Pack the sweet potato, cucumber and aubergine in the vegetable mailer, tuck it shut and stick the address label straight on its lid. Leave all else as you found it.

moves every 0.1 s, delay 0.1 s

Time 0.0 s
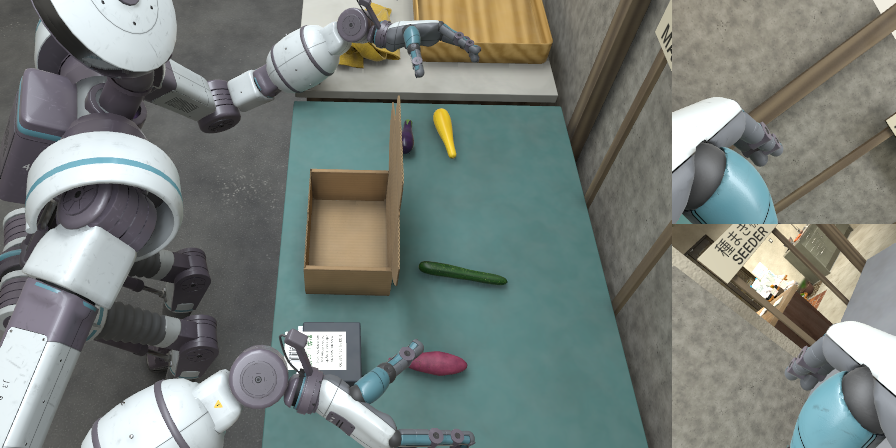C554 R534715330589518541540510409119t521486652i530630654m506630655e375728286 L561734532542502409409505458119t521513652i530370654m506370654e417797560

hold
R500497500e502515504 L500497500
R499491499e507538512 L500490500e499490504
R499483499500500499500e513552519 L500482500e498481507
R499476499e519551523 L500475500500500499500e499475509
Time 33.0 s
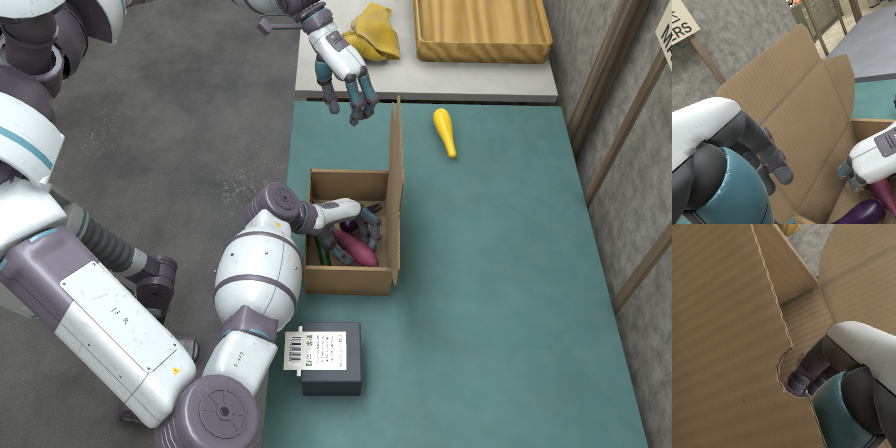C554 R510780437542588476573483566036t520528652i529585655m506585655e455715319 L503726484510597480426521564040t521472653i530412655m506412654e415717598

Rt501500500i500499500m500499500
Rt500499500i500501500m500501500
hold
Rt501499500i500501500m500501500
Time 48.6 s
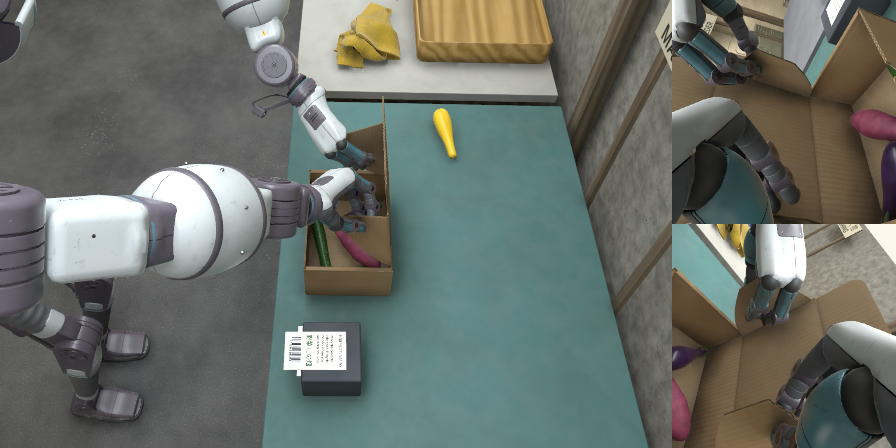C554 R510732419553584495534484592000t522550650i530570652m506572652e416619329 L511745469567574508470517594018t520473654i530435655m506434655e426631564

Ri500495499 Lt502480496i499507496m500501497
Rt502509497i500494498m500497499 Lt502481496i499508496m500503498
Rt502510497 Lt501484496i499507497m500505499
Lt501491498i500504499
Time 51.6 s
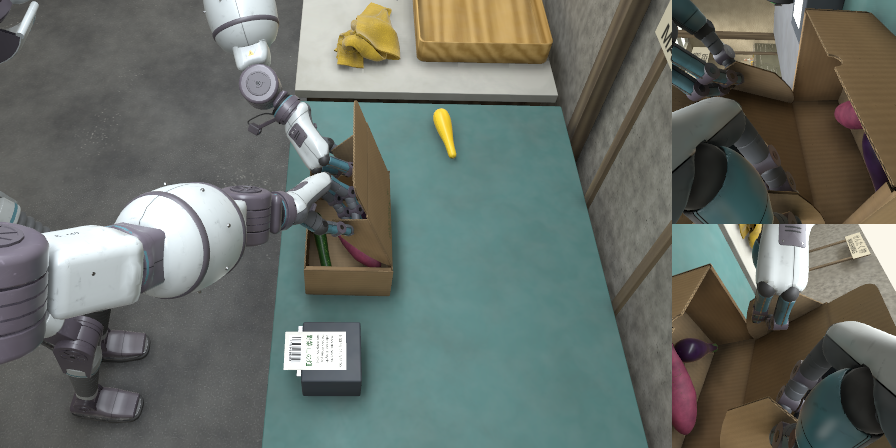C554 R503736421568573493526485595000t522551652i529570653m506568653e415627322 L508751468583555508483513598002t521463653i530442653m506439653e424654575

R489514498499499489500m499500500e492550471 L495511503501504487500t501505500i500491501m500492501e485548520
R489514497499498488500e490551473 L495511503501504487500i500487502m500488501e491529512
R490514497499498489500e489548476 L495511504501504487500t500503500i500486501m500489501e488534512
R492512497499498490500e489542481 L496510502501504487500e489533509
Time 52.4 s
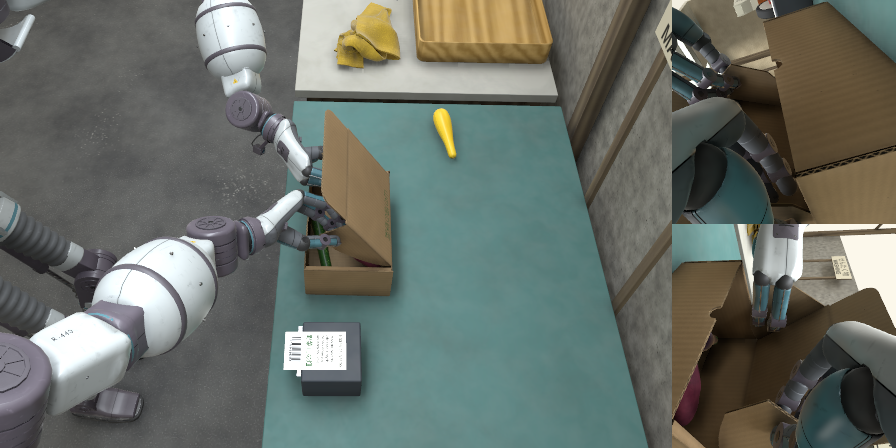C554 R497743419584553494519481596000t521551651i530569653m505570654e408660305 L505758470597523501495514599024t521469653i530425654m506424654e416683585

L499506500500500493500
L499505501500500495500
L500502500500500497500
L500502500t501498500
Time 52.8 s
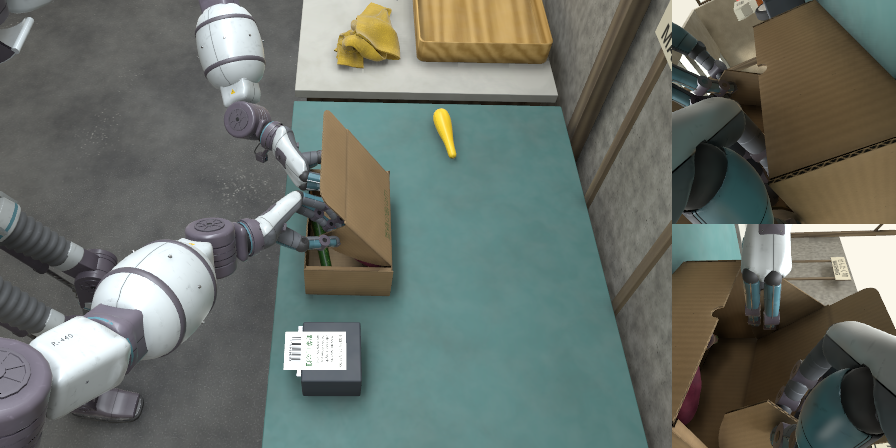C554 R497743419585553494519481596000t521551651i530569653m505570654e408660305 L504759470599516501497514599023t521468653i530425654m506424654e416687584

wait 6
Lt501498500
hold
hold
L501501501
hold
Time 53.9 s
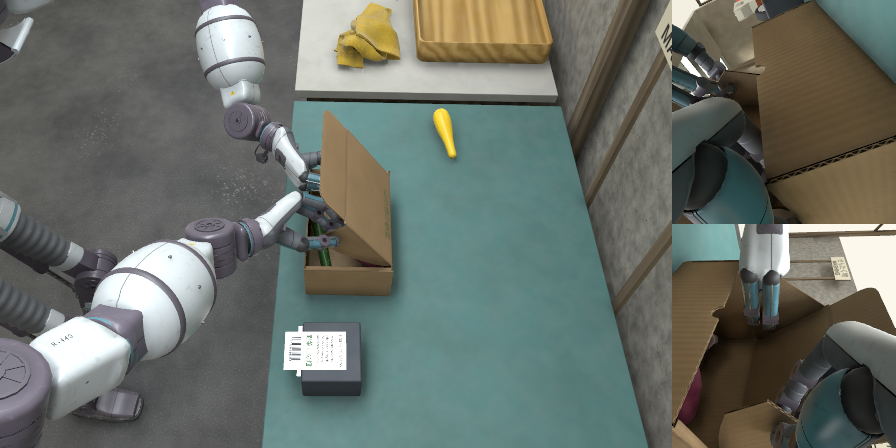C554 R497743419585553494519481596000t521551651i530569653m505570654e408660305 L504759470599515501497514599022t521467653i530425654m506424654e415687584

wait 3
Lt501499500
hold
hold
Lt501498500i500501500m500501500
Lt500498500i500504500m500504500
Lt500499500
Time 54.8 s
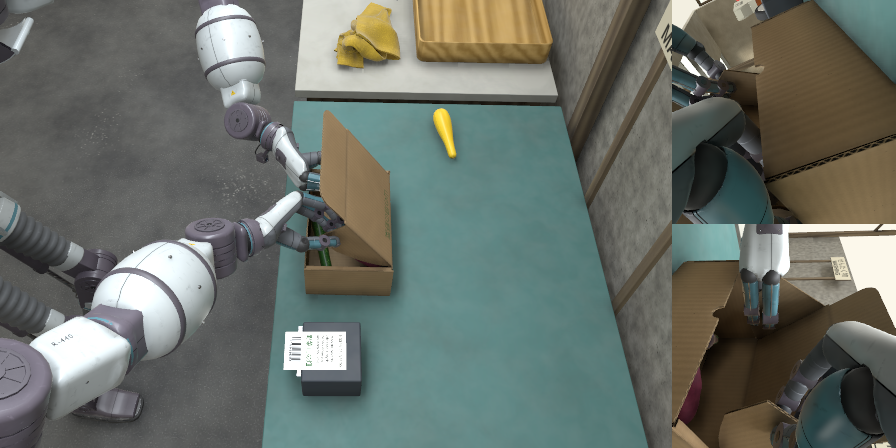C554 R497743419585553494519481596000t521551651i530569653m505570654e408660305 L504759470599515501497514599020t521466653i530426655m506425654e415688584

Li500505500m500505500
Li500505500m500505500
Li500505500m500505500
Li500505500m500505500
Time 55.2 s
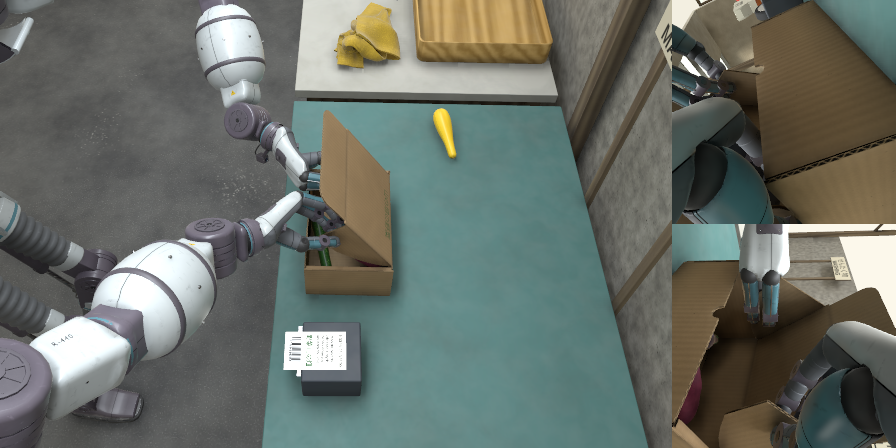C554 R497743419585553494519481596000t521551651i530569653m505570654e408660305 L504759470599515501497514599015t521467653i530431655m506431654e415688584

Lt500496500i500501500m499500500
Lt501491498i500503498m500500499
Lt501485496i499506497m500501498
Lt502482495i499509496m500504498
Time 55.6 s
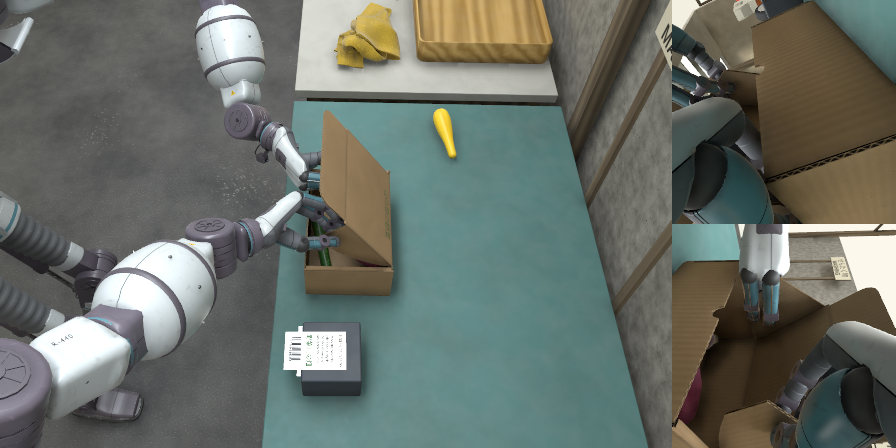C554 R497743419585553494519481596000t521551651i530569653m505570654e408660305 L505759470599515501497514599005t522461652i530436653m506433653e415688584

L500500499
Lt501488497i500506498m500503499
Li500507498m500503499
Rt503513496 Lt501488496i500508497m501504499
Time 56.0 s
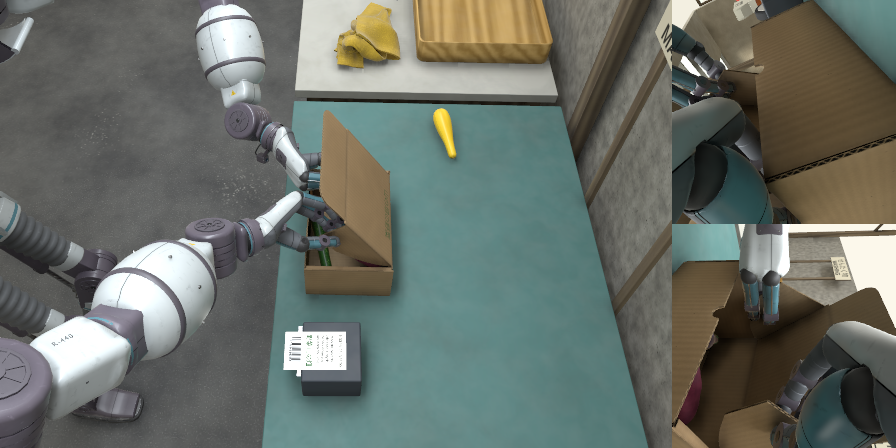C554 R497743419585553494519481596000t521551651i530569653m505570654e408660305 L505759470599515501497514599000t522456652i529438653m506435653e415688584

Lt501487496i500509497
Lm500504499
hold
Lt501486496i499509497m500504499
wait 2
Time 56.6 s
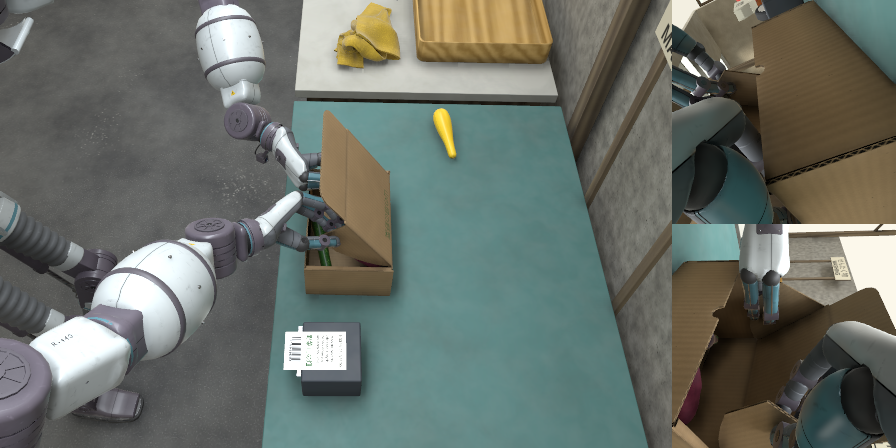C554 R497743419585553494519481596000t521551651i530569653m505570654e408660305 L504759470599515501497514599000t522457652i530439653m506437654e415688584

hold
R501502500t501507498i500495499m500499500e498504497
R501502499t500501500i500499500m500499500e497508497
R500502498t500499500i500501500m500501500e495509495
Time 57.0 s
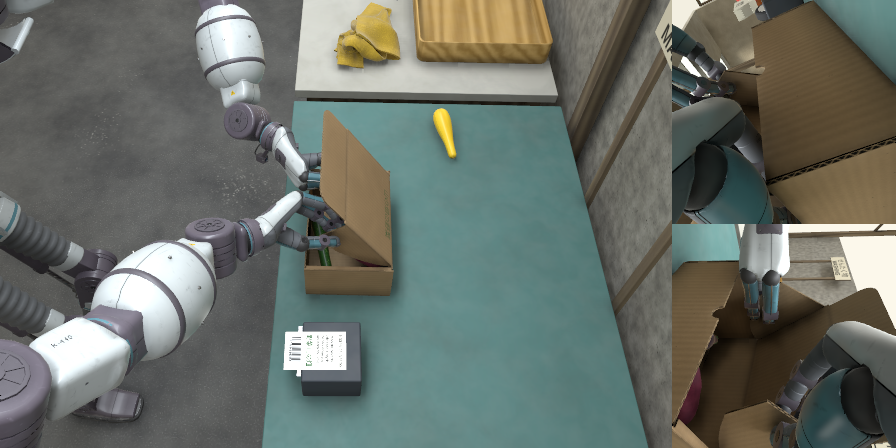C554 R497743419585553494519481596000t521550652i530569653m505570654e408660305 L504759470599516501497514599000t522457652i530440654m506437654e415688584

R501502498e496509496
R501503497t501500500i500501500m500501500e496507496
R500502496t501500500i500502500m500502500
R496499494500500499500t501496500i500505500m500505500
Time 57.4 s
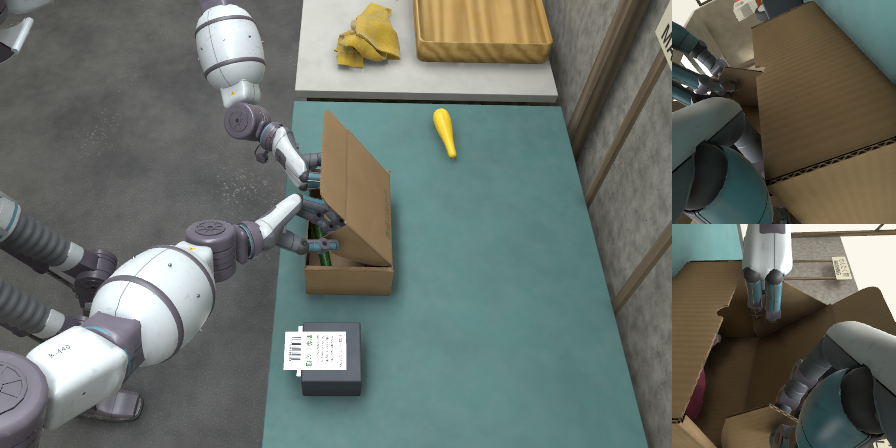C554 R497744418585553494519481596002t521548652i530570653m505572654e406664303 L504759470599515501497514599000t522457652i530440654m506437654e415688584

R489500493500500498500t501488500i500510501m500510500
R475496496500500495500t501482500i500513501m500511500
R463490501500501493500t501478500i500515501m500512500e483510487
R460477502503505496500t500485500i500514500m501511500e484499488
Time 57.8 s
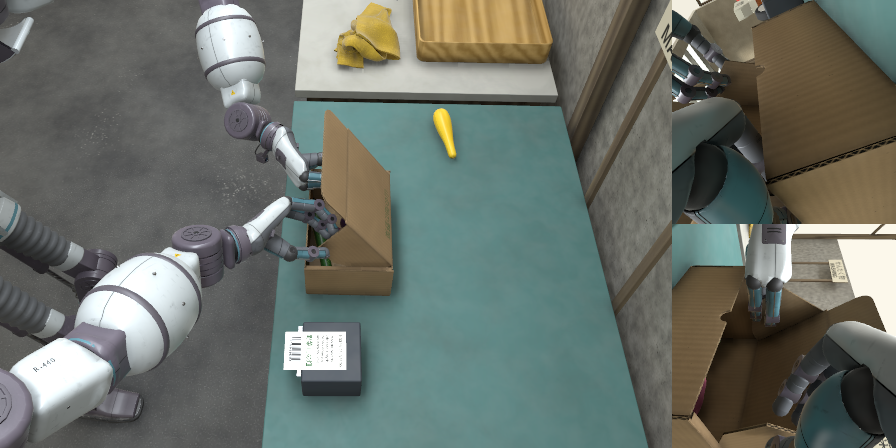C554 R490743416587549494518480596027t522535652i530582654m505582654e402666300 L504759470599515501497514599000t521457652i530440654m506437654e415687584

R466465502507509502500t500489501i500513500m501511500e487487491
R479453500510512509500t499492501i500512500m500511500e490473495
R488448499512515514500t500491501i500511500m500511500e494464499
R493445498513516517500i500507500e494460501
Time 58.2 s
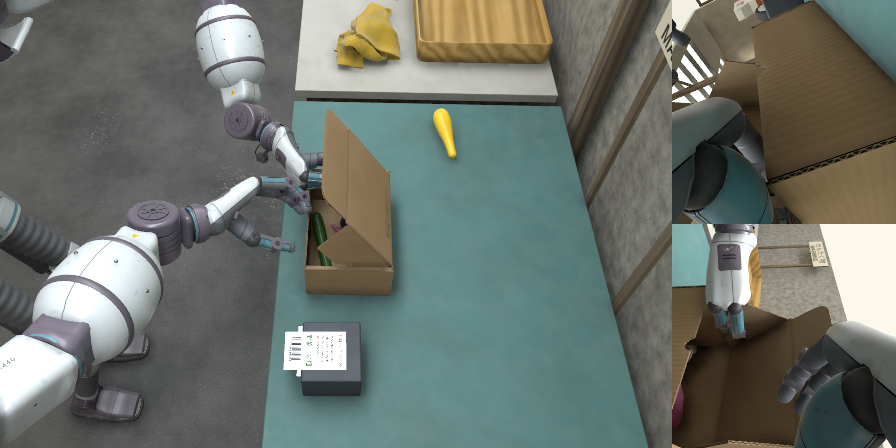C554 R478728416583555488531472591057t521520653i530598654m506596654e396662296 L504759470599515501497514599000t521457652i530440654m506437654e415687584

R493445498514516518500t500496500i500503500e494458502
R494446498514516518500i500499500e492457504 Le501500499
R495448500514516518500i500499500e494459507
R502456506513517518500e504462513
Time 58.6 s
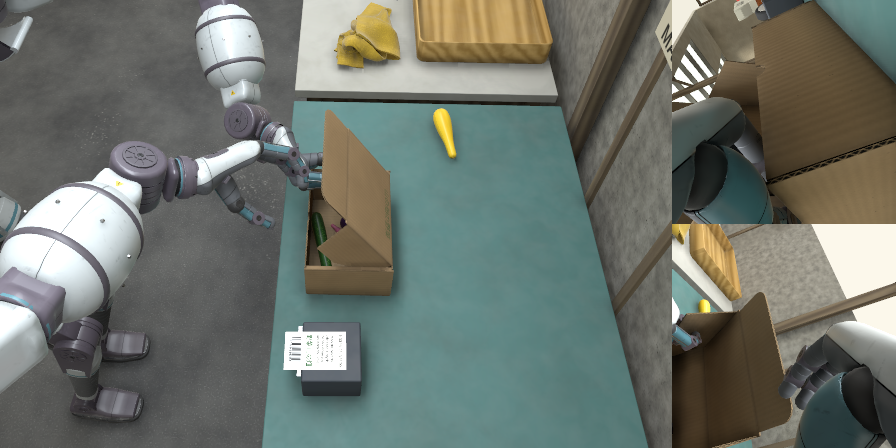C554 R474708415564575484557467575067t521515653i530602654m506602654e393646296 L504759470599515501497514599000t521457652i530440654m506437654e415687584

R510464514513517518500e515466521
R520478527514516518500e530471533
R529490535514516517500e538477538
R535498541513516517500e544482545
